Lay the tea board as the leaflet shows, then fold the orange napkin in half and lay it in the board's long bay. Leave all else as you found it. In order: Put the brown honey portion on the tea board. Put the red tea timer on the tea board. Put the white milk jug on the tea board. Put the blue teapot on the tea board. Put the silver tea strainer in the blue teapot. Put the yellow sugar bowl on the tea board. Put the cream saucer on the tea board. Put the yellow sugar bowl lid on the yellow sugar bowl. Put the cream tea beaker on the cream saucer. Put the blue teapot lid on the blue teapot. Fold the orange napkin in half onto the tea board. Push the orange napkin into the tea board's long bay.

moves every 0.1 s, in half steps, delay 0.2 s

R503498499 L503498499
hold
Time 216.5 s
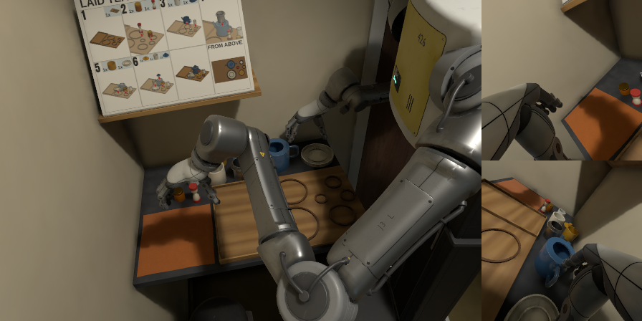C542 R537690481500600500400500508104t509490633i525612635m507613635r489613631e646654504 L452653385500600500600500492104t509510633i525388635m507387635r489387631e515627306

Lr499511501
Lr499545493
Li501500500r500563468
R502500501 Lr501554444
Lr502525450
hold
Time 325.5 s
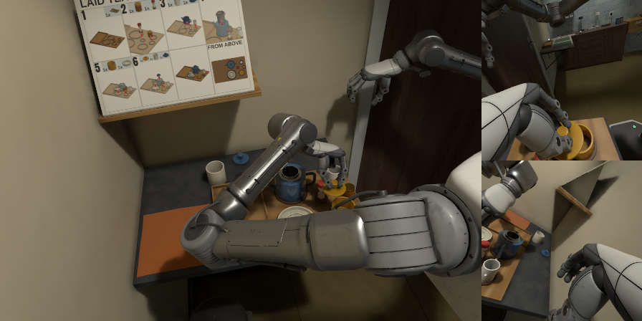C542 R583658484476597503404476513055t513515634i525586635m507587636r489587631e692637438 L550681414514594468408500460013t516466634i526440635m506434635r489454561e466654355

L521524488500508500500t498493498i499502499m500504498
L511528493501506498500t498493498
L503526497t498493498
L501516496t498493498
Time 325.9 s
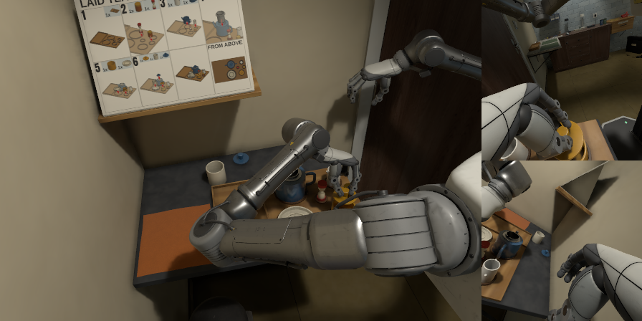C542 R583658484476597503404475513055t513515634i525586635m507587636r489587631e692637438 L555686411511594467405500468013t516466634i525440635m506434635r489454561e470658357

Lt498493498
Lt498493498
Lt498493498
Lt498492498
Lt498492498
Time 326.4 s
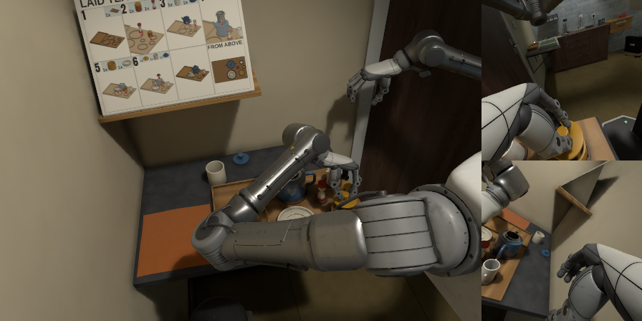C542 R583658484476597503404475513055t513515634i525586635m507587636r489587631e692637438 L555689411511594468405500468013t516466634i525440635m506434635r489454561e470659356

Lt498493498
L499500497t498493498
Lt498493498
Lt498493498
Lt498493498
Lt498492498
L501500498t497492498
L501504498t497493498
L501512498t497493498
L501518498t497493498
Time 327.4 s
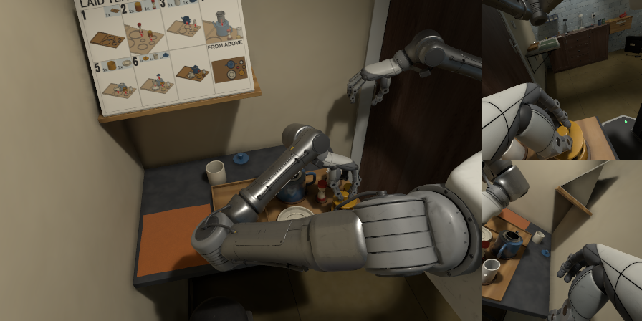C542 R583658484476597503404475513055t513515634i525586635m507587636r489587631e692637438 L555689411511594468405500468013t516466634i525440635m506434635r489454561e470659356

L501518498t497492498
L501514498t497492498
L501508498t497492498
Lt497492498
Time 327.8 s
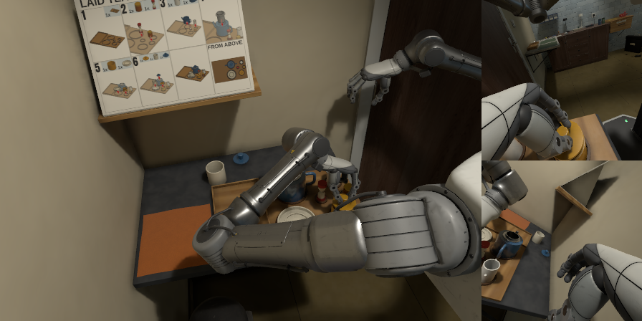C542 R583658484476597503404475513055t513515634i525586635m507587636r489587631e692637438 L555693411511594468405501468013t516466634i525440635m506434635r489454561e471661355

Lt497492498
Lt497492498
Lt497492498
Lt498496499i500501500m500502500
Lt500500499i500501500m500501500
Lt500501500i500499500m500499500
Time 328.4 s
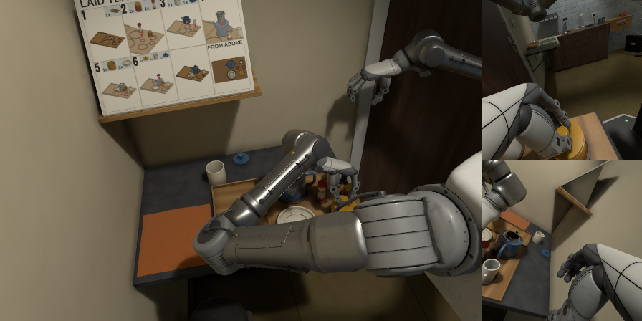C542 R583658484476597503404475513055t513515634i525586635m507587636r489587631e692637438 L555694411511594468405500468013t516466634i525440635m506434635r489454561e471661355

hold
Lt500501500i500498500m500499500
Lt500501500i500498500m500498500
Lt499504500i500495500m500495500
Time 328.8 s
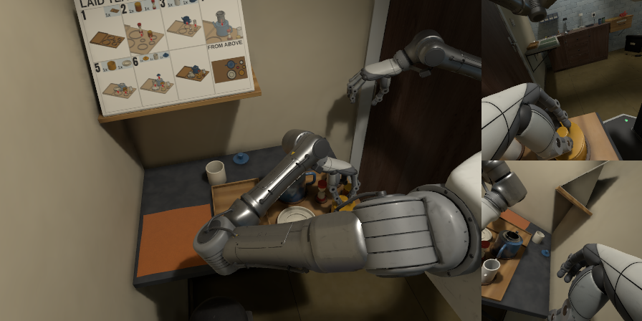C542 R583658484476597503404475513055t513515634i525586635m507587636r489587631e692637438 L555694411511594468405500468016t516468634i526438635m506432635r489454561e471661355

Lt499504500i500491500m500495500r500502505
Lt500502500i500491500m500497500r500503507
Lr500503507
Lr500501506
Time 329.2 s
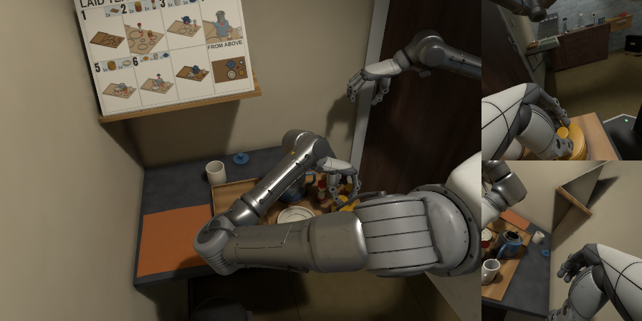C542 R583658484476597503404475513055t513515634i525586635m507587636r489587631e692637438 L555694411511594468405500468026t515472634i526432635m507428635r489455563e471661355

hold
L499490497t500503500i500497500m500497500
L499472497t499506500i500494500m500494500
L501446498t498509500i500491500m500491500
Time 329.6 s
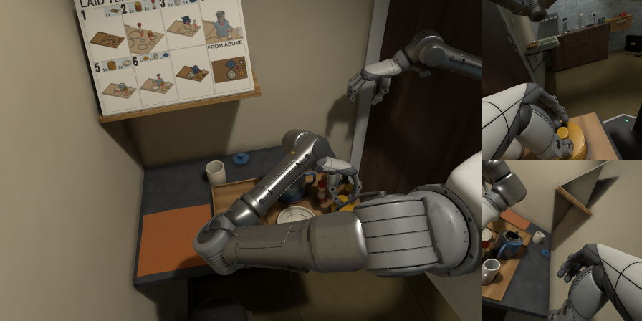C542 R583658484476597503404475513055t513515634i525586635m507587636r489587631e692637438 L555693411511594468405500468029t515472634i526427635m507427635r489457571e470661355

L498420499t498511500i500489500m500490500
L486414504500496500500t498511500i500489500m500489500
L468430513500490500500t498511500i500489500m500489500
L446458524499482497500t498511499i500489500m500489500
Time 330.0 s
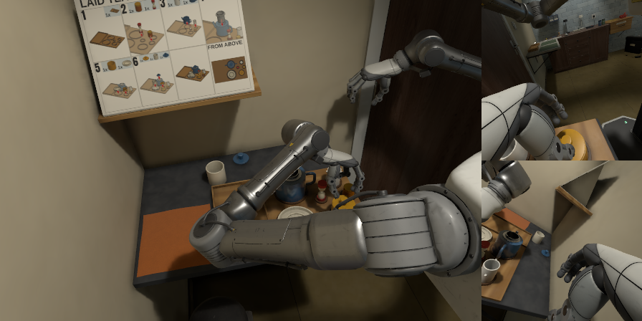C542 R583658484476597503404475513055t513515634i525586635m507587636r489587631e692637438 L553678412511594468406500467053t513483634i526415635m507415635r489457571e467653358

L421486535501474496500t498511499i500489500m500489500
L403506540501470496500m500492500
L398514541501468496500
L400516543503466497500
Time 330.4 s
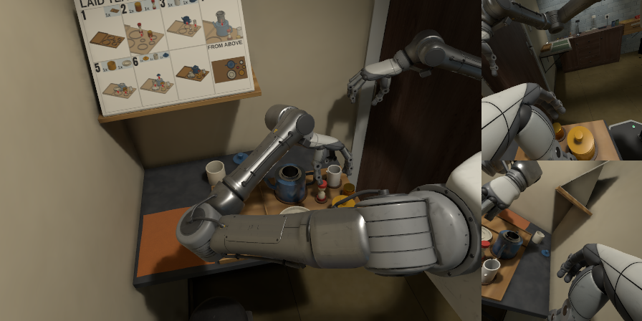C542 R583658484476597503404475513055t513515634i525586635m507587636r489587631e692637438 L541673418518594471411502454077t511495634i526402636m507402635r489457571e461648350

L399516545503466497500
L399516545503468497500
L400516543504468499500
L402514544504468499500
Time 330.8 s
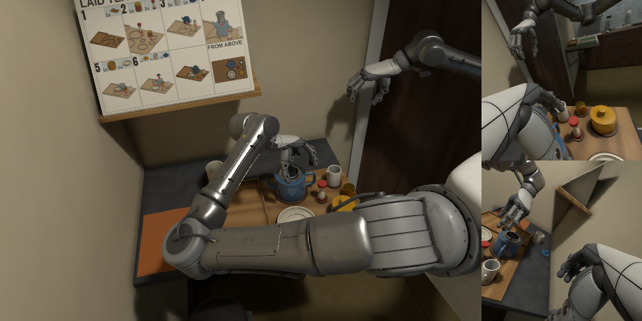C542 R583658484476597503404475513055t513515634i525586635m507587636r489587631e692637438 L519677428528593478426506433081t511498633i526400636m507400635r489457571e458647341

L402514544504466499500
L402516544504466499500
L402516544504468499500
L402516544504468499500
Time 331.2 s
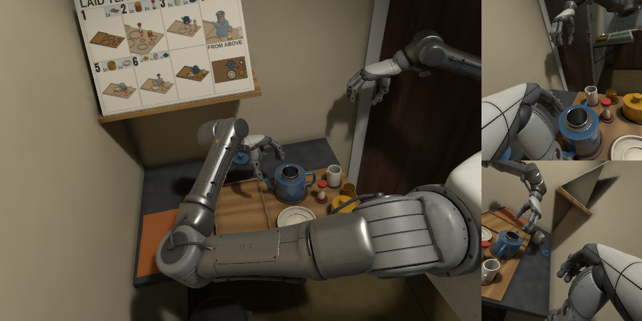C542 R583658484476597503404475513055t513515634i525586635m507587636r489587631e692637438 L497680438534593488444509417081t511498633i526400636m507400635r489457571e457646338

L401514546506466500500
L404514544506466502500
L404516544506466502500
L405514545506468502500
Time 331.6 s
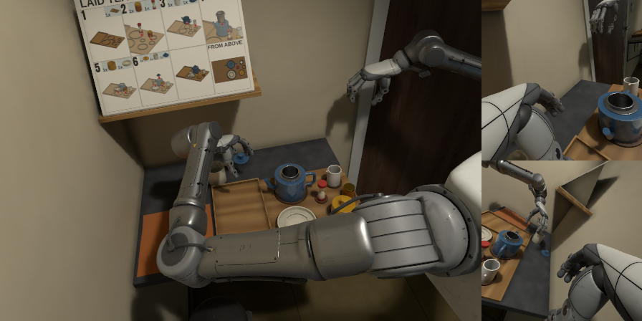C542 R582658484476597503404476513055t513515634i525586635m507587636r489587631e692637438 L475684449537593499466513407081t511498633i526400636m507400635r489457571e458647340

L408514544504468501500
L422512538504472501500
L443510526503478503500
L468504515503486503500
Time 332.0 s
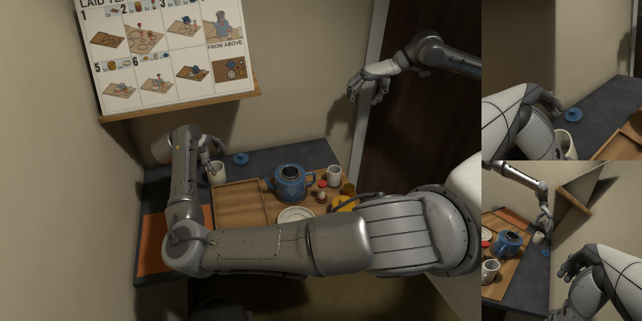C542 R582658484476597503404476513055t513515634i525586635m507587636r489587631e692637438 L454687459537592510489515402081t511498633i526400636m507400635r489457571e459647347

L489500507
hold
hold
hold
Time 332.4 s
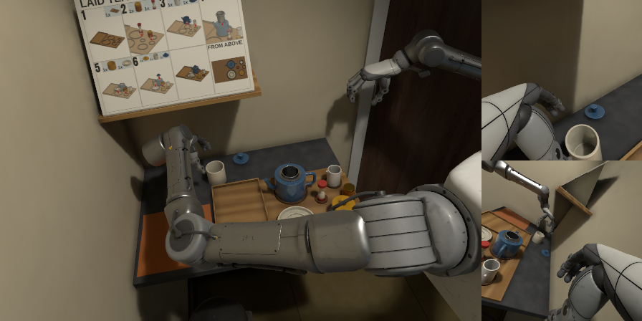C542 R582658484476597503404476513055t513515634i525586635m507587636r489587631e692637438 L447688462535592515497517401081t511498633i526400636m507400635r489457571e460647348

hold
hold
L506496500
hold
hold
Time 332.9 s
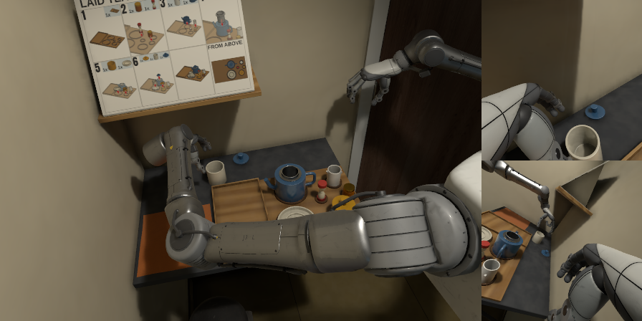C542 R582658484476597503404476513055t513515634i525586635m507587636r489587631e692637438 L447689462535593515497517401081t511498633i526400636m507400635r489457571e460647348

hold
L523504495
L538512493
L536526493
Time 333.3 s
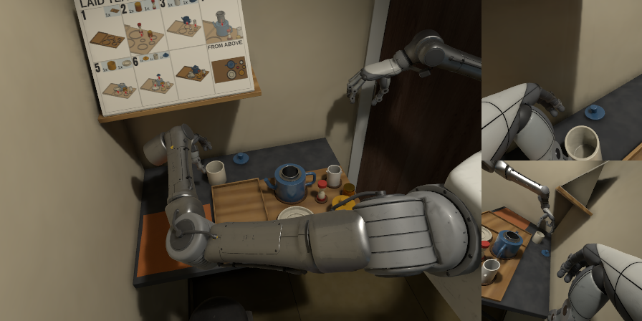C542 R582658484476597503404476513055t513515634i525586635m507587636r489587631e692637438 L448688462535593515497517401081t511498633i526400636m507400635r489457571e460648348

L527538496
L516544497
L507538498t501496500i500501500m500502500
L503528499t501495500i500505500m500505500
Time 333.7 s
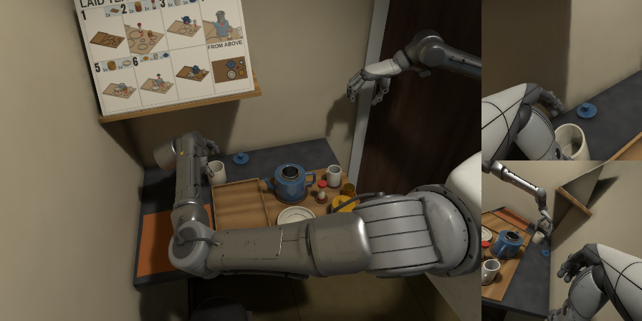C542 R583658484476597503404476513055t513515634i525586635m507587636r489587631e692637438 L454695461535593515497517401081t511498633i526400636m507400635r489457571e462653346

L501516498m500505500
L503506497t500496501i500501500m500501500
L503500497t500499500i500501500m500501500
Lm500501500
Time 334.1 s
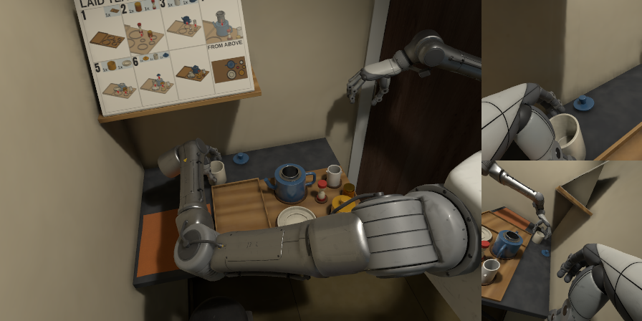C542 R582658484476597503404476513055t513515634i525586635m507587636r489587631e692637438 L454701462535593515497517401072t511493633i526405636m507404635r489457571e463655346

Lt500499500
Lt501496500i500504500m500505500
Lt501494500i500505500m500505500
Lt501495500i500505500m500505500
Lt500501500i500505500m500505500
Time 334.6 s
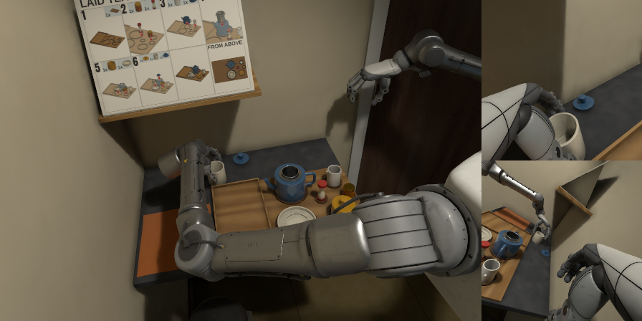C542 R583658484476597503404476513055t513515634i525586635m507587636r489587631e692637438 L454702461535593515497517401067t512490634i526407635m507407635r489457571e463655346

Li500505500m501500500
Li500505500
Lt500498500i500500499m500501500
Lt501492500i500502500m499504500
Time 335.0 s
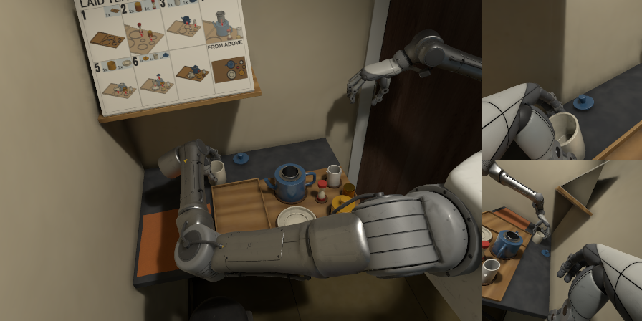C542 R583658484476597503404476513055t513515634i525586635m507587636r489587631e692637438 L454701461535593515497517401063t512491634i526412636m507410635r489457571e463655346

Lt501486500i499504500m499507499r500500497
Lt501484499i499507500m500507499
Lt501485499r500500497
Lt501485498i500509499m500509498r500500497
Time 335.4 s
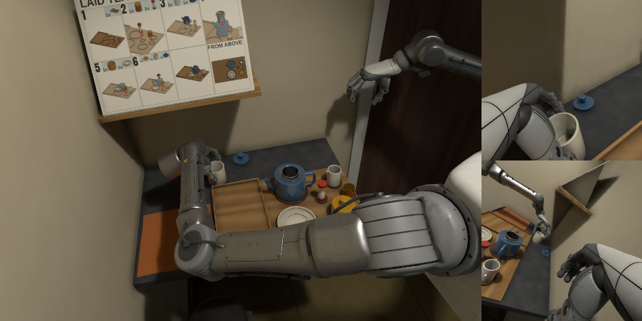C542 R582658484476597503404476513055t513515634i525586635m507587636r489587631e692637438 L455701461535593515497517401060t512488634i526412636m506411635r489457569e463655346

Lt500485498r500500497
Lt500485498r500500497
L503494499t500485499m500508499r500499497
L503480499t500485499r500499497
L503460497t500484499r500499497
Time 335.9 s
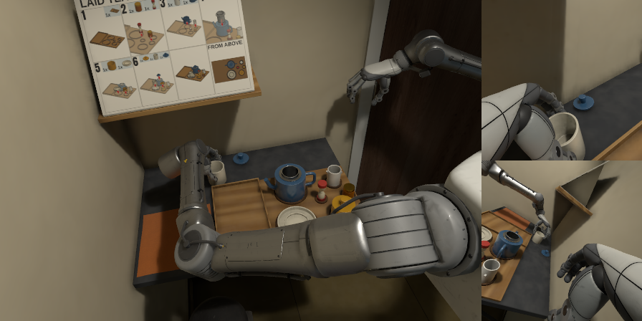C542 R583658484476597503404476513055t513515634i525586635m507587636r489587631e692637438 L454701461535593515497517401060t512488634i526414635m507411635r489457565e463655346

L502432492500502500500t500484499i499507500r500499498
L502416486500504500500t500484499
L505426470500510500500t500484499r500498499
L508448450500518500500t500484498i499507499
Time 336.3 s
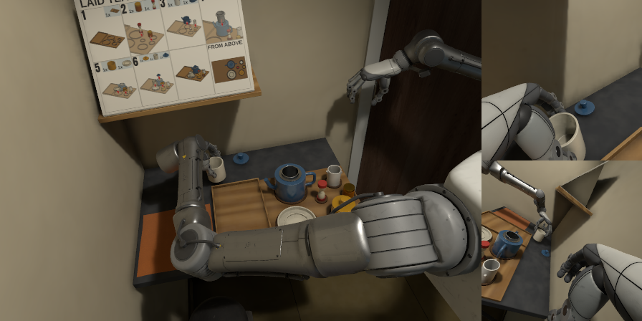C542 R582658484476597503404476513055t513515634i525586635m507587636r489587631e692637438 L455692461535593514496517401060t512489634i526414636m507412635r489455561e460650344

L513472428500526500500t500484498
L520488414501532498500t500484498
L528496414501538498500t500484498
L538496422500538500500t500484499
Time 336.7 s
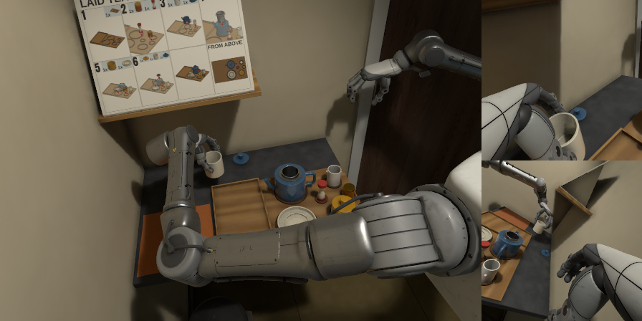C542 R582658484476597503404476513055t513515634i525586635m507587636r489587631e692637438 L457682449536593509482517403060t512488634i526414635m507412635r489453560e456646334

L548496431498538499500t500484499e494494481
L555496440499538497500t500484499e495494488
L563496447499540497500t500484499
L568498453498540499500t500484498
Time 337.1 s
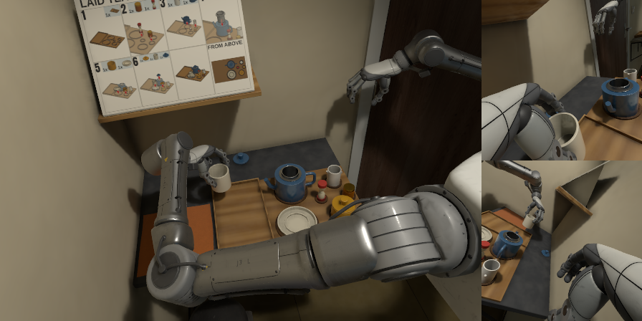C542 R582658484476597503404476513055t513515634i525586635m507587636r489587631e692638438 L465682432537593499456517412060t512489634i526414635m507412635r489453560e454645327

L572498458498538499500t500484498
L577496464499538497500t500484498
L581496465499538497500t500484499
L582496468500538500500t500484499
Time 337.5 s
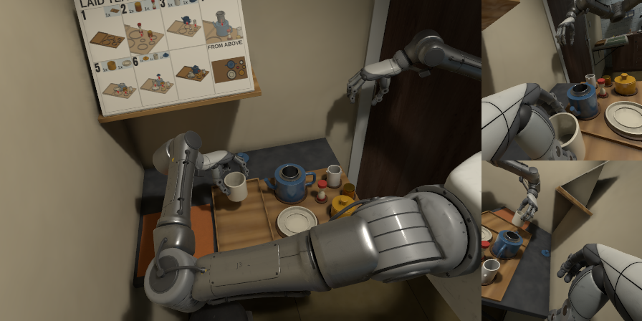C542 R582658484476597503404476513055t513515634i525586635m507587636r489587631e692638438 L479682422535593489433517428060t512489634i526414635m507412635r489453560e455646326

L580496467500538500500t500484499
L581498465499538497500t500484499
L581498465499538497500t500484498
L580496467500538500500t500484498
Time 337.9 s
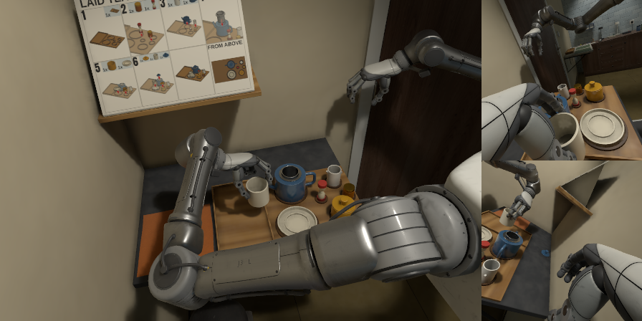C542 R582658484476597503404476513055t513515634i525586635m507587636r489587631e692637438 L496682415531593479415516449060t512489634i526414635m507412635r489453560e456648329

L579500469500536500500t500484498
L573510469501534498500t500484499
L557528474499526497500t500484499
L542546482498518499500t500484499
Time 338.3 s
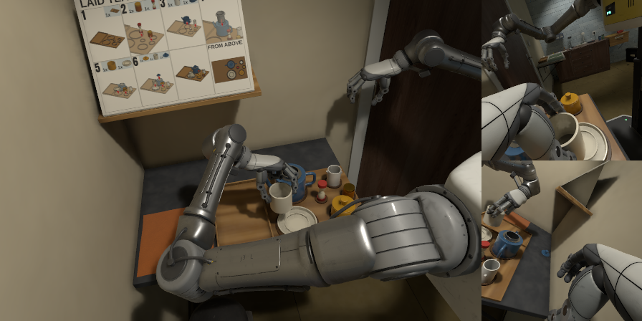C542 R583658484476597503404476513055t513515634i525586635m507587636r489587631e692637438 L512682408524593472405516474060t512489634i526414635m507412635r489453560e459651335

L523544488500510500500t500484499
L510532495t500484498
L503516499t500484498
Lt500484498
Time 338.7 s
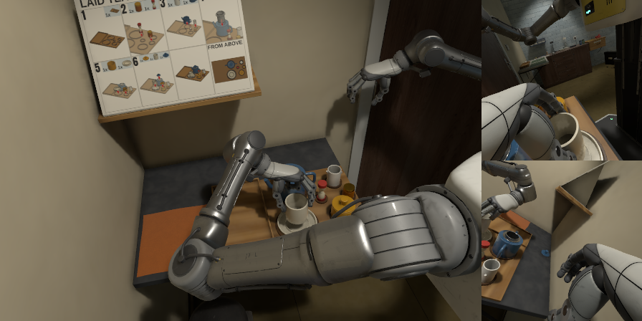C542 R583658484476597503404476513055t513515634i525586635m507587636r489587631e692637438 L519691405521593468402517486060t512489634i526414635m507412635r489453560e462657336

Lt500484499
Lt500484499
Lt499484499
Lt499484498
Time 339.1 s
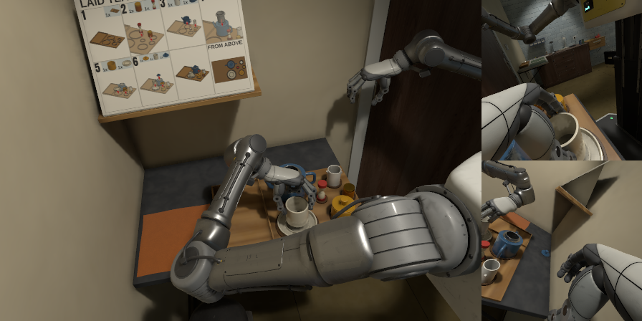C542 R583658484476597503404476513055t513515634i525586635m507587636r489587631e692638438 L519692405521593468403517485060t512489634i526414635m507412635r489453560e462657336

Lt499484498
L499498496t499484498
Lt499484499
Lt499484499
Lt499484499
Lt499484498
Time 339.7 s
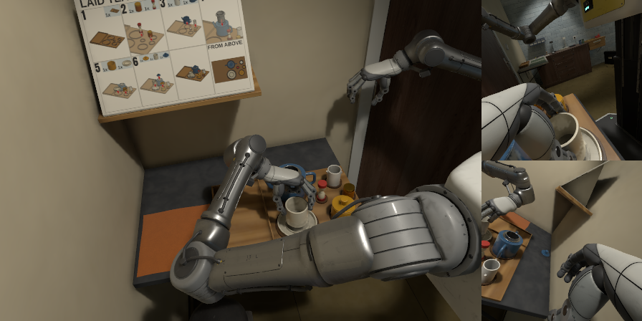C542 R583658484476597503404476513055t513515634i525586635m507587636r489587631e692638438 L519693404521593469403517485060t512489634i526414635m507412635r489453560e462657336

L503500499t499484498
L503504497t499484498
L503508497t499484499
L503514497t499484499
L503518497t499484499
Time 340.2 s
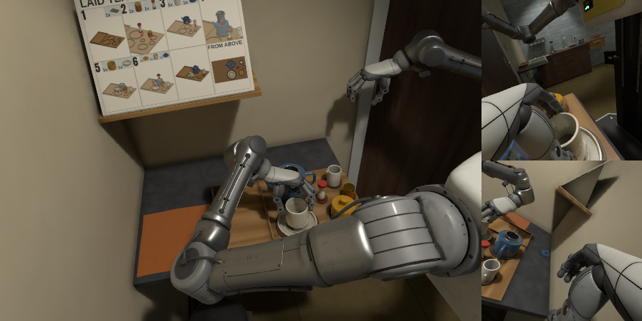C542 R583658484476597503404476513055t513515634i525586635m507587636r489587631e692638438 L519694404521593468403517485060t512489634i526414635m507412635r489453560e462658336

L501514498t499484498
L501508498t499484498
Lt499484498
Lt499484498
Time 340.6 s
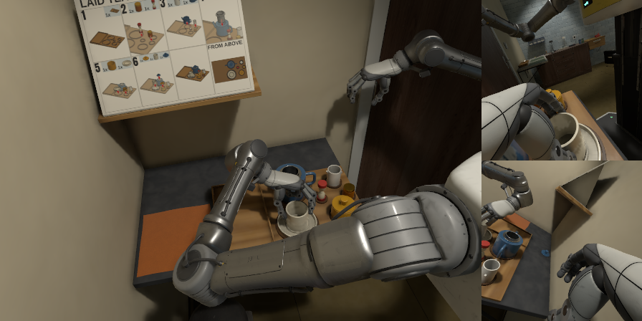C542 R583658484476597503404476513055t513515634i525586635m507587636r489587631e692638438 L519697404521593468403517485060t512489634i526414635m507412635r489453560e463659335

Lt499484499
Lt499484499
Lt499492500i499503500m500504500
Lt500500499i500501500m500501500
Lt500501500i500499500m500499500
hold
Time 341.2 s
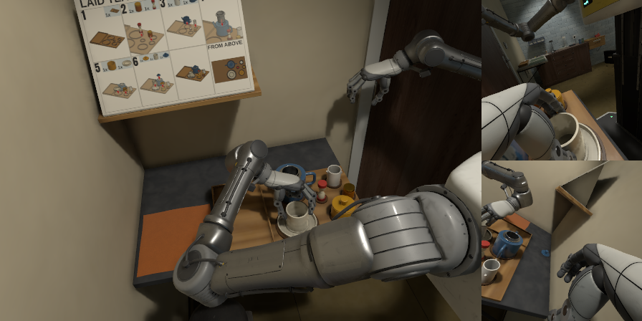C542 R583658484476597503404476513055t513515634i525586635m507587636r489587631e692638438 L519697404521593469403517485061t512489634i526413636m507411636r489453560e463659335

Lt500500501i500499500m500499500
Lt500501500i500499500m500499500
Lt499504500i500494500m500495500
Lt499505500i500491500m500493500r500502505
Lt500503500i500493500m500495500r500503507
Lr500503507
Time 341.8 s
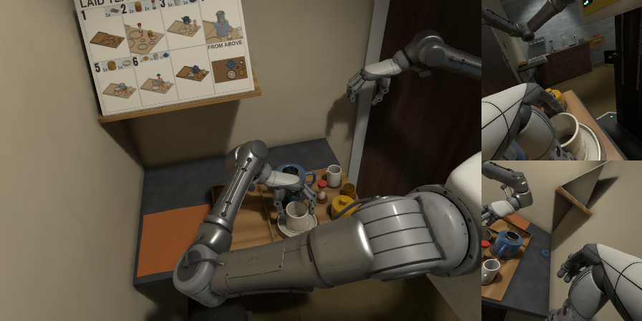C542 R583658484476597503404476513055t513515634i525586635m507587636r489587631e692638438 L519697404521593469403517485069t511493634i526409636m507407636r489454561e463659335

L501492498r500501506
L501478498500502500500t500499500
L492468498503504499500
L482466498508504496500r500500501
